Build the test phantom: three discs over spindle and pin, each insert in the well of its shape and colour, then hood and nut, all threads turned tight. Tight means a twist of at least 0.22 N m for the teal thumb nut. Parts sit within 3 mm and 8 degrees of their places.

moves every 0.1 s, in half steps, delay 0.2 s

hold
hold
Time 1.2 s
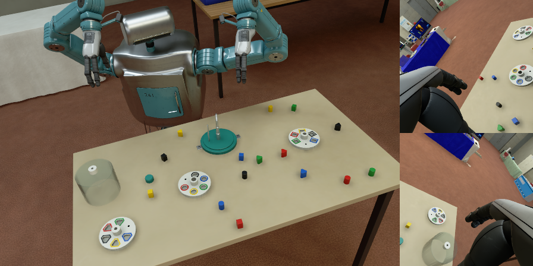C539 R400631493500600500487500401096t515488623i524605624m506606625e347618549 L518647505500600500513500599096t515512623i523394624m506394625e556654558

Ri501500500
Ri502500500m501500500
Rm502500500
Rm502500500
hold
Ri501500500
hold
hold
hold
Li501500500
Li502500500m501500500
Li502500500m502500500
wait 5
R500494502 L500494502
R500478504e502490496 L500478504e496490486
R502460506498500500500e506478496 L500460506498500500500e494478480
R502448506e510468500 L500450504e490466482
R500446502e516466502 L502448502e490458488
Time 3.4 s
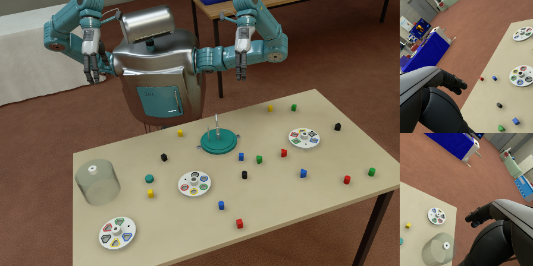C539 R400626494500600499487499401096t515488623i524605624m506606625e348616549 L518642506500600499513501599096t515512623i523394624m506394625e555652555

R498452498e514466504 L500454498e492458496
R500464498e508468504 L500462498e496462500
R500466498e506468504 L500464498e496462502
R500468496e506468502 L500466496e498464502
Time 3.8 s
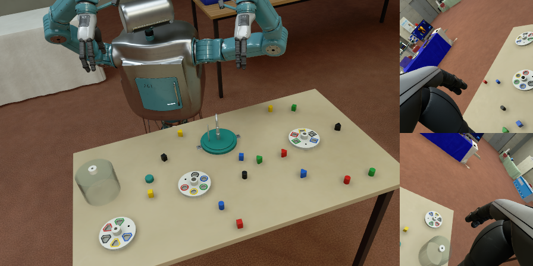C539 R400616494500600499487499401096t515488623i524605624m506606625e351609550 L518632506500600499513501599096t515512623i523394624m506394625e554643554

R498478494502500500500e500474500 L498478496502500500500e502470508
R498494494e500488496 L498494496
hold
hold
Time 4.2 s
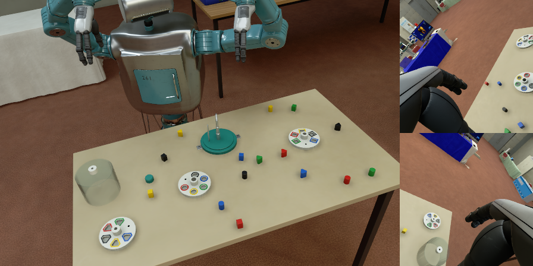C539 R400612494500600500487500401096t515488623i524605624m506606625e351603550 L517628505500600500513500599096t515512623i523394624m506394625e554637555

hold
hold
B500502500
B498509502
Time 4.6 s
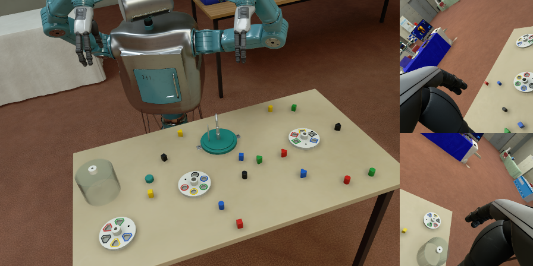C539 R400612493500600500487500401096t515488623i524605624m506606625e351604550 L517628505500600500513500599096t515512623i523394624m506394625e554638555

L502500498 B496520505
B493533508
B491544510
B490552512
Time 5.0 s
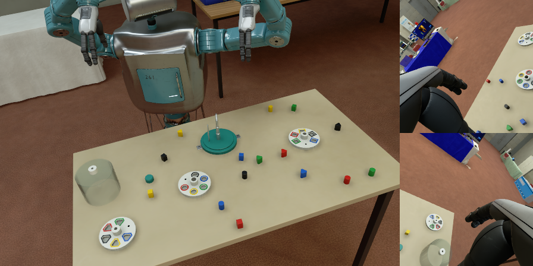C539 R409612493500600500489500401096t515488623i524605624m506606625e360604549 L526628507500600500511500599096t515512623i523394624m506394625e563638557

B488558514
R502500500 B487562514
B487563514
B488561515
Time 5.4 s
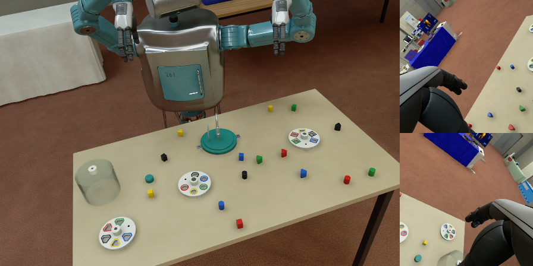C539 R440612495500600500493500400096t515488623i524605624m506606625e388604549 L556628513500600500507500600096t515512623i523394624m506394625e590638565

B488557514
B489551512
B491543510
B494534508
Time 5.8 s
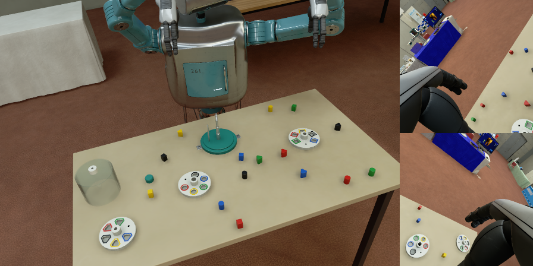C539 R471612498500600500497500400096t515488623i524605624m506606625e417604549 L587628520500600500503500600096t515512623i523394624m506394625e618638573

B496522505
B498510502
hold
hold
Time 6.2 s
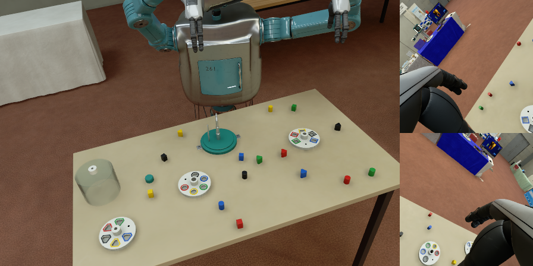C539 R484612499500600500498500400096t515488623i524605624m506606625e429604550 L600628524500600500501500600096t515512623i523394624m506394625e630638577

hold
hold
hold
hold
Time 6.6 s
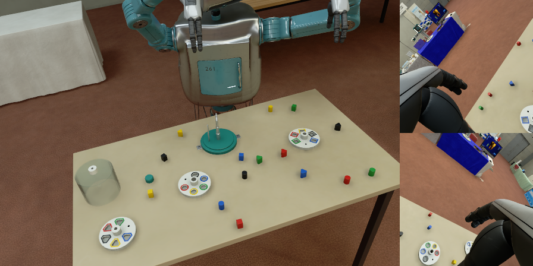C539 R483612499500600500498500400096t515488623i524605624m506606625e428604550 L599628523500600500501500600096t515512623i523394624m506394625e629638577

hold
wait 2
R504502500500500496500
R512506498502500490500
R524510498506502482500e498506496
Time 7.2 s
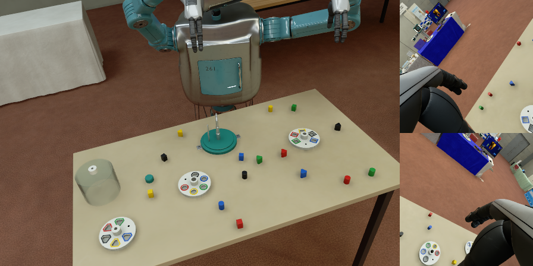C539 R484612499501600500498500400096t515488623i524605624m506606625e428604550 L599628524500600500501500600096t515512623i523394624m506394625e629638577

R536512499509502472500e494506496
R546514501513504462500e490508494
R554514503517506454500e488512492
R564512505525508444500e488516490
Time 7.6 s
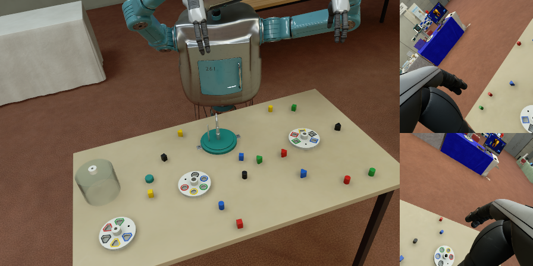C539 R490614499516599505498505400096t515488623i524605624m506606625e428605549 L599628523500600500501500600096t515512623i523394624m506394625e629638577

R572506509531512437500e486518488
R574496511541516431500e484524486
R574484515551522425500e484526484
R570472511564526419500e480528486
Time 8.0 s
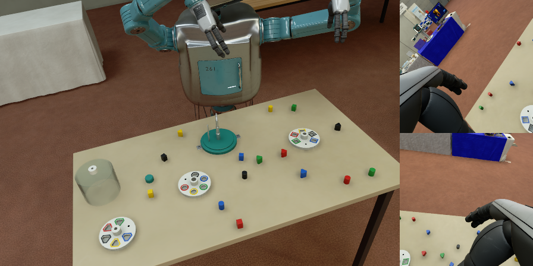C539 R508615502560577523497530405096t515488623i524605624m506606625e425609546 L599628523500600500502500600096t515512623i523394624m506394625e629638577

R562458505576528415500e478530486
R546444495588532414500e476532486
R530438481602534412500e476532486
R513436460614536412500e476536486
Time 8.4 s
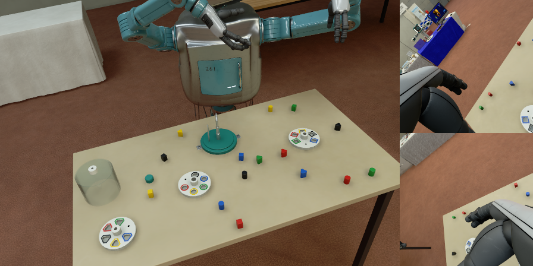C539 R522604503594513530511573433096t515488623i524605624m506606625e421615543 L599628523500600500501500600096t515512623i523394624m506394625e629638577

R491440436624534414500e478538486
R470452417632532414500e476538488
R452474399638530415500e474540490
R436500385642528413500e476540490
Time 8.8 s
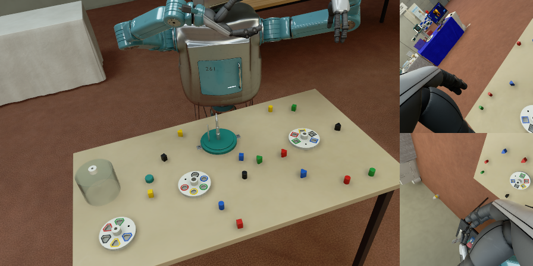C539 R521589489582445484556583500096t515488623i524605624m506606625e417622540 L599628523500600500501500600096t515512623i523394624m506394625e629638577

R424532377644526413500
R416566376644526413500
R414596386640526411500
R414620400636528411500
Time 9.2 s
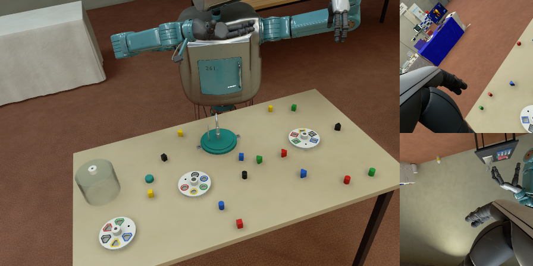C539 R504595461537462415592507538096t515488623i524605624m506606625e412630539 L599628523500600500501500600096t515512623i523394624m506394625e629637578

R417638420630530412500
R423650443622534416500e480534500
R431658463613538422500e482528502
R436656483605542428500e484526502
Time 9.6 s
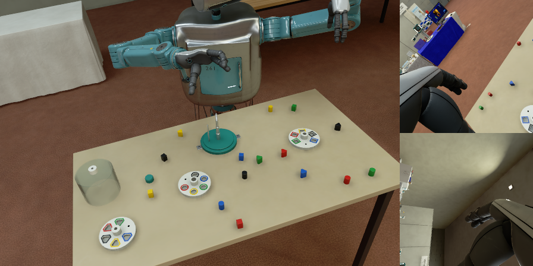C539 R486626444516538409573434486096t515488623i524605624m506606625e408639538 L599628524500600500501500600096t515512623i523394624m506394625e629638577

R444650503597544436500e486524502
R452640517589546444500e486524504
R459626527579544451500e488518504
R467612535569542461500e490518504
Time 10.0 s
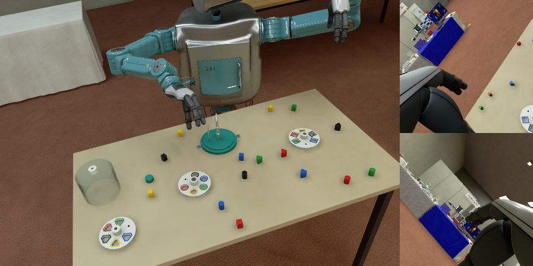C539 R475656444522579443531439427096t515488623i524605624m506606625e405643538 L599628524500600500502500600096t515512623i523394624m506394625e629638577

R471594537561538469500e492518502
R477578538550534475500e494512502
R481560532540528483500
R487542528530520489500
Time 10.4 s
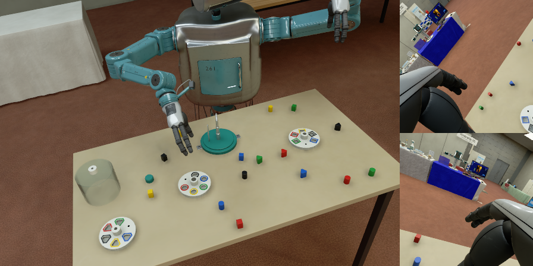C539 R468682453535591480489483402096t515488623i524605624m506606625e402648539 L599628523500600500501500600096t515512623i523394624m506394625e629638577

R492530520520514492500
R496514510510508496500
R498504502
hold
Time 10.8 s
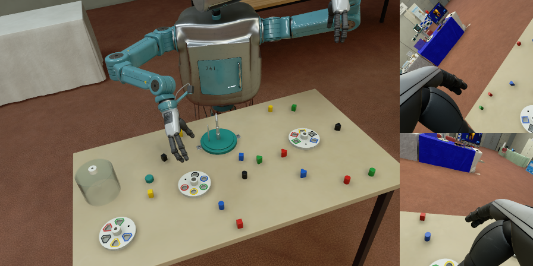C539 R466688458540591490477499403096t515488623i524605624m506606625e401650540 L599628523500600500501500600096t515512623i523394624m506394625e629638577

hold
R500514498t500504501i500492501m500496500 L500514488t500496501i500507501m500504500
R500530500t500509501i500487501m500490500 L500532476500498500500t500491501i500513501m500510500
R500554500502500500500t500511501i500486500m500488500 L503556458500496500500t500489501i501514500m500512500
R500572500t500513500i500489500m500488500 L505570444500494500500t500487500i501511500m500512500
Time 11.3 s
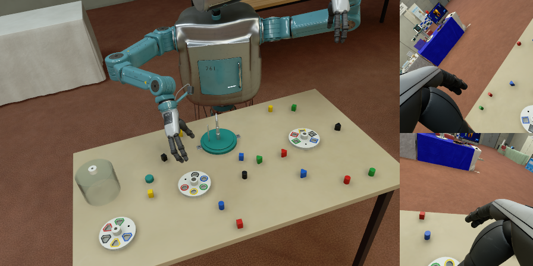C539 R466690458540591490477500403096t515490624i524600625m506604625e401651539 L599630522500600500501500600096t515510624i523400625m506396625e630639578

R500586498t500512500i500488500m500488500e502536498 L505580436500494500500t500488500i500512500m500512500
R500590498500498500500t500512500i500487500m500488500e504538498 L503584434500494500500t500488500i500513500m500512500
R500588500t500513500i500490500m500488500e504540500 L505586434498494500500t500487500i500512500m500512500
R500582500t500510500m500490500e506540500 L505586434498494500500t500489500i500512500m500512500
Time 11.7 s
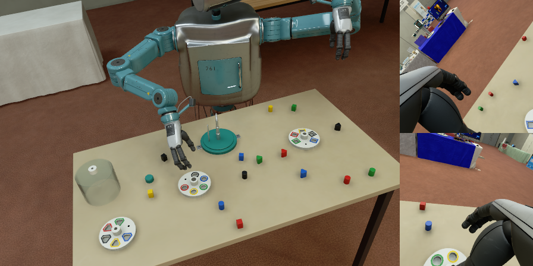C539 R466706458540591491478501403064t515506624i524583625m506588625e402659539 L599645510500600501497499600064t515494624i524417625m506413625e631645578

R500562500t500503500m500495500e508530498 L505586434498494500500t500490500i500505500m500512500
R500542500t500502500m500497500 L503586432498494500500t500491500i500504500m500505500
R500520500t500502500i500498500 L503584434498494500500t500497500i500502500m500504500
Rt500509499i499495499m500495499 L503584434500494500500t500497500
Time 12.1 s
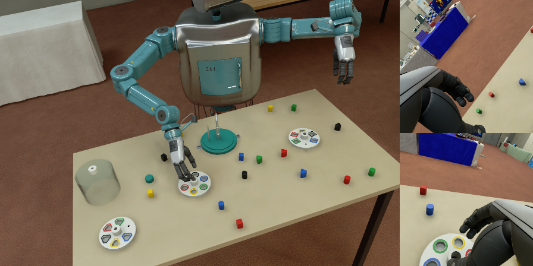C539 R466720458540591492478501402045t515516624i524576625m506577625e403664539 L600661498500600501494499600039t515482624i524429625m506426625e631648576

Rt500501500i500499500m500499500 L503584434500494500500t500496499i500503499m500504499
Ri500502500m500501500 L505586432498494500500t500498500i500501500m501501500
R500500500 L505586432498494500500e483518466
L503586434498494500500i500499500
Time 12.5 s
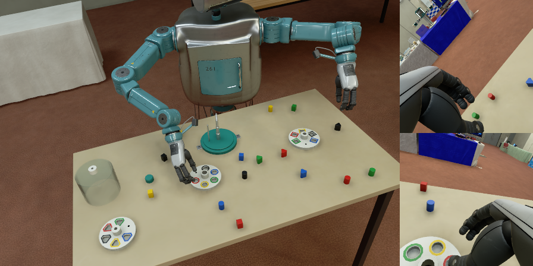C539 R466722458540591492478500402038t515520624i524573625m506574625e403666539 L601681482500600501489499599029t515475624i524432625m506431625e628654568

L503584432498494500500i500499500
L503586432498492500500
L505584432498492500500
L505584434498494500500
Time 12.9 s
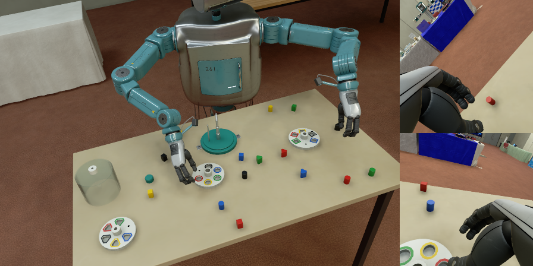C539 R466722458540591492478500402042t515518624i524575625m506575625e403666539 L602699468500600501485499599030t515476624i524431625m507431625e622659559

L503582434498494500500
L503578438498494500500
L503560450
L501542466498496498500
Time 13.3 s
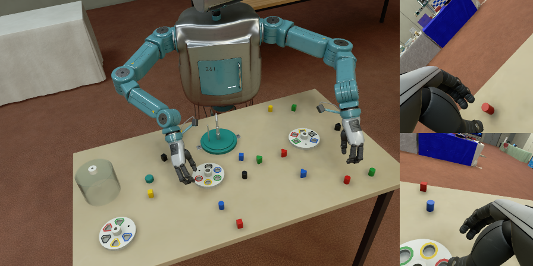C539 R466722458540591492478500402042t515518624i524575625m506576625e403666539 L603717455499600501480499598030t515476625i524431625m507431625e612666548

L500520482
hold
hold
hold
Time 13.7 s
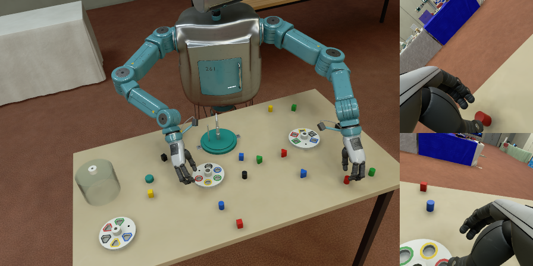C539 R466722458540591492478500402042t515518624i524575625m506576625e403666539 L604725449500600500478500598030t515476625i524431625m507431625e606669544

hold
hold
R512500510 L500500500
R528500521
R547502535
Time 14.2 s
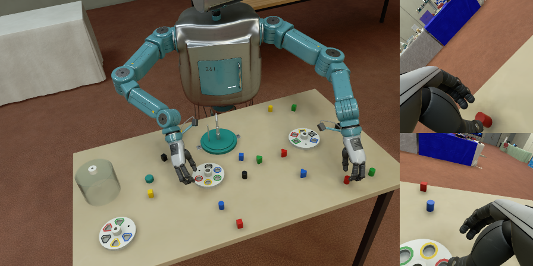C539 R467722459540591492478500402042t515518624i524575625m506576625e403666539 L604724448500600500478500598030t515476625i524431625m507431625e606669544

R559508545500502500500
R551518539
R534526525
R516532512
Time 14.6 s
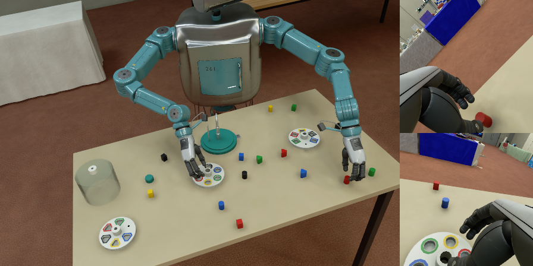C539 R478724466540591491477500403042t515518624i524575625m506576625e406668538 L604724449500600500478500598030t515476625i524431625m507431625e606669544

R506532504e506510500
R500520500
R500506500
hold
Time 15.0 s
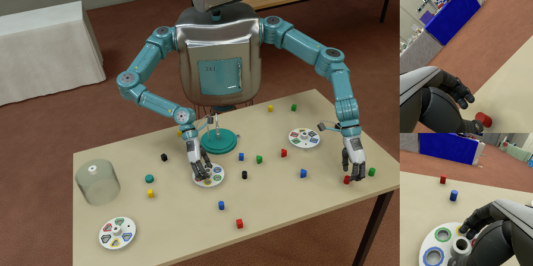C539 R480730468540591491477500403042t515518624i524575625m506576625e407671538 L604724448500600500478500598030t515476625i524431625m507431625e606669544

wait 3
Rt500505500i500496500m500495500
hold
Rt500505500i500496500m500495500
Rt500504500i500496500m500495500
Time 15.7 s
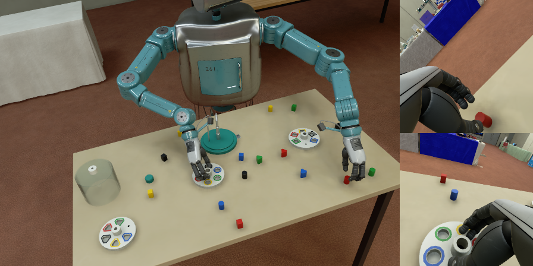C539 R480730468540591491477500403035t515522624i524572625m506572625e407671538 L604724449500600500478500598030t515476625i524431625m507431625e606669544

Rt500504500i500496500m500495500
Rt500504500i500496500m500495500
Rt500505500i500496500m500495500
Rt500499500i500496500m501500500
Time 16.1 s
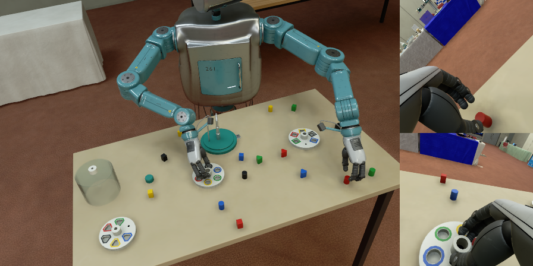C539 R480730468540591491477500403027t515525625i524568625m506567625e407671538 L604724449500600500478500598030t515476625i524431625m507431625e606669544

Rt500502499i500501500m500499499
Rt501512497i499497499m500494498
Rt502522494i499492498m499490497
R500496500t502527491i499488496m499487495
R500480500m499487494
R500458500i498488496m500486494
R500428500
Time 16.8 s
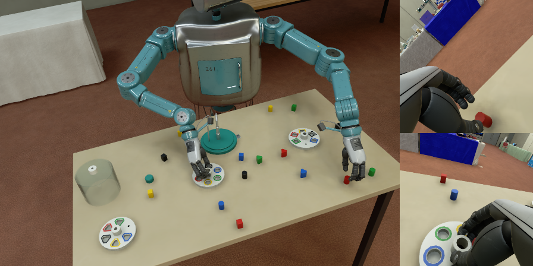C539 R479730468539591491477500403022t516528624i524565625m506566625e407670538 L604724448500600500478500598030t515476625i524431625m507431625e606669544

R500404500498498500500e488448498
R502396506500488500500e484442502
R504400514500476500500e480446506
R509414534500468500500e476456512
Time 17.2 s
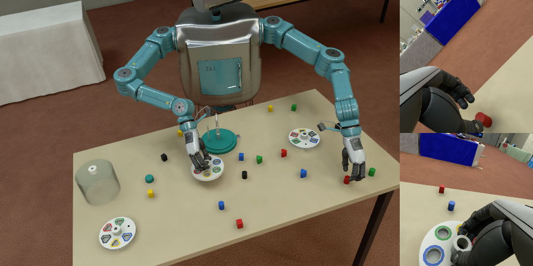C539 R480716468540591491478500403022t516528624i524565625m507565625e405664538 L604724448500600500478500598030t515476625i524431625m507431625e606669544

R513430554500464500500e470464517
R519444570500462500500e470472519
R521456578500460500500e472480519
R522466582502460500500e476484518
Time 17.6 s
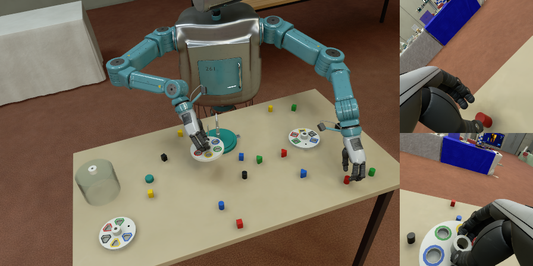C539 R482697477540591500502499400022t516528624i524565625m507565625e398653541 L604724448500600500478500598030t515476625i524431625m507431625e606669544

R522474586502460500500e476490518
R524478586502460500500e482492514
R524482586502462500500e484496512
R522486586500462500500e488498510
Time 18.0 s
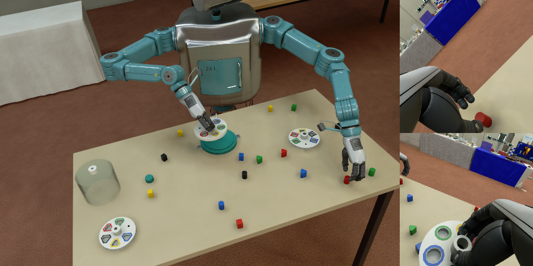C539 R486690495538592512530500405022t516528624i524565625m507565625e393651545 L604724449500600500478500598030t515476625i524431625m507431625e606669544

R520494582500464500500e492496508
R517506562502470500500
R511516538502480500500
R506514516502490498500
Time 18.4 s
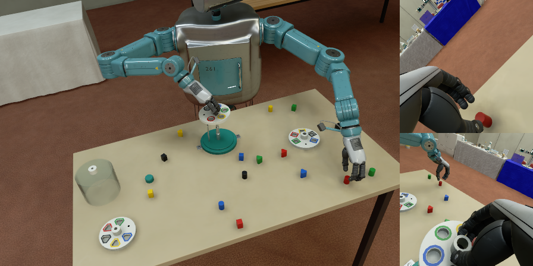C539 R491688513534592521554500416022t516528624i524565625m507565625e392650546 L604724448500600500478500598030t515476625i524431625m507431625e606669544

hold
hold
hold
R500500500498500504500
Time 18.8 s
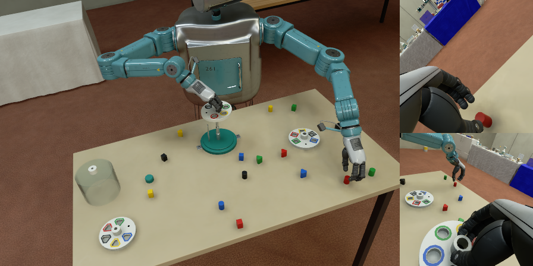C539 R492690516533591524560500420022t516528624i524565625m507565625e391652546 L604724448500600500478500598030t515476625i524431625m507431625e606669544

R500502500496500508500
R500504502
R500506502498500504500
R500510500
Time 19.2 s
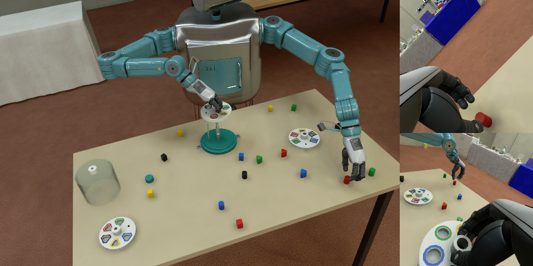C539 R492691516529593522560500420022t516528624i524565625m507565625e392651546 L604724449500600500478500598030t515476625i524431625m507431625e606669544

R502514500
R502524502
R500530502
R498534500
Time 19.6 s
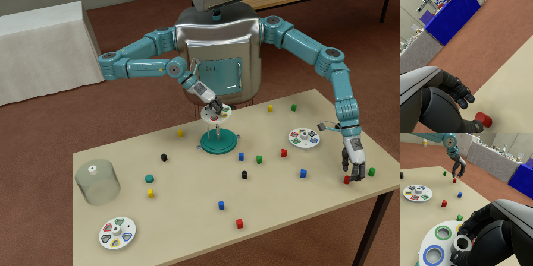C539 R492694517529593522560501420022t516528624i524565625m507565625e393652545 L604724448500600500478500598030t515476625i524431625m507431625e606669544

R498534500
R500528500
R500520500
R500516500
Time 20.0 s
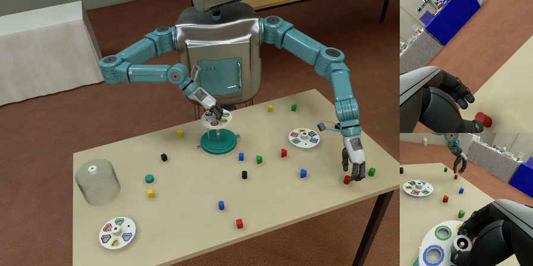C539 R491701517529593522560501420022t516528624i524565625m507565625e392656545 L604724448500600500478500598030t515476625i524431625m507431625e606669544

R500514500
R500508500
R500502500
hold
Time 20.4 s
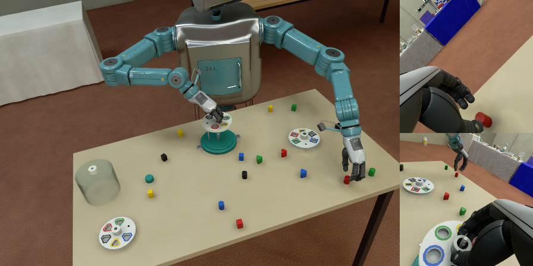C539 R492704517529593522560501420022t516528624i524565625m507565625e392658545 L604724448500600500478500598030t515476625i524431625m507431625e606669544

hold
R500506500500502500500 L500508500
R500514500 L500516502
R500524500 L498524502
R500528498e502510500 L500526502
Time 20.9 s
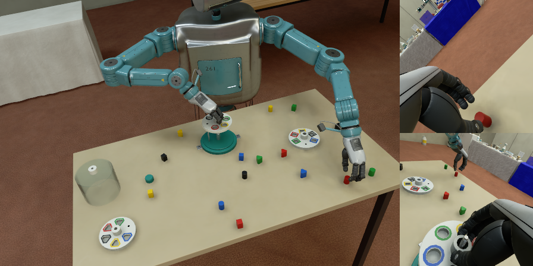C539 R491705517529593522559501419022t516528624i524565625m507565625e392658545 L604725449500600500478500598030t515476625i524431625m507431625e606669544

R500530500e502510500 L500524500
R500530500e502514500 L500518500
R500532500e502518500
R500532500e502516500
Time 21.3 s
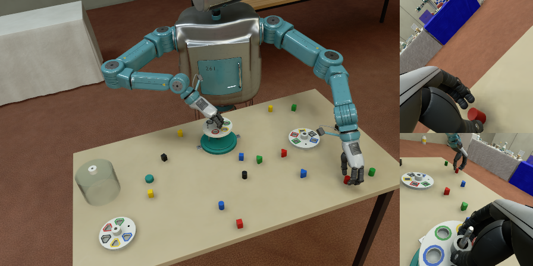C539 R492712516529593522559501419022t516528624i524565625m507565625e393662545 L603731449500600500478500598030t515476625i524431625m507431625e605672544

R500530500 L500500500
R500530500
R500530500
R500530500
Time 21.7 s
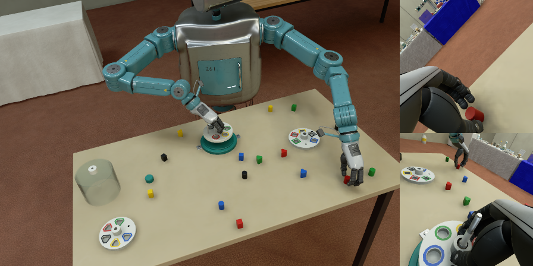C539 R492719516529593522559501419022t516528624i524565625m507565625e393665546 L603731449500600500478500598030t515476625i524431625m507431625e605672544

R500522500
R500516500
R500510500
R500510500
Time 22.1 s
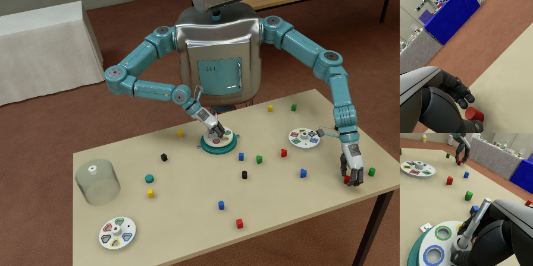C539 R492723516529593522559501419022t516528624i524565625m507565625e394668546 L603731449500600500478500598030t515476625i524431625m507431625e605672544

hold
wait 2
R500502500t502520494i499491498m499490496 Lt500497500i500502500m500503500
Rt501507498i500497499m500496499 Lt500495500i500505500m500505500
Rt500499500i500501500m500501500 Lt500495500m500505500
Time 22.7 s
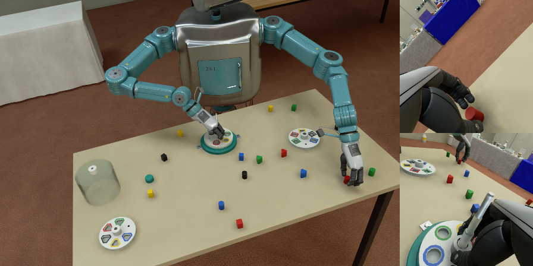C539 R492725516529593522559501419022t516528624i524565625m507565625e394669546 L603731449500600500478500598030t515475625i524431625m507431625e605672544

Rt500499500i500501500m500501500 Lt500495500i500505500m500505500
Rt500499500i500502500m500502500 Lt500496500i500505500m500504500
R500498502t500498500i500502500m500502500 Lt500496499i500502500m499502499
R500482500t500494500i500506500m500506500 Lt500491497i499504499m499505498
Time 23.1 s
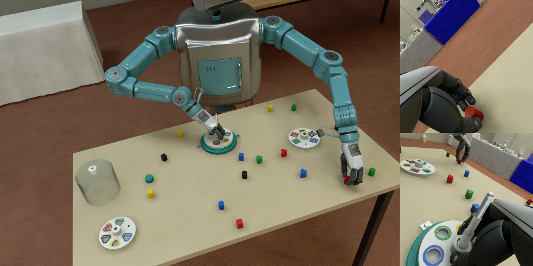C539 R492725516529593522559501419026t516526624i524566625m507567625e394669546 L603731449500600500478500598019t515470625i524436625m507436625e605672544

R498460500500502500500t500492500i500508500m500509500 Lt500490497
R484434496496506506500t500494500i500506500m500507500 Li499504498m500505498
R466420491492512512500m500503500e480444508 L500496500i499505498m500505498
R438432485490516514500e468446523 L498480502500504500500t501491497m500506498
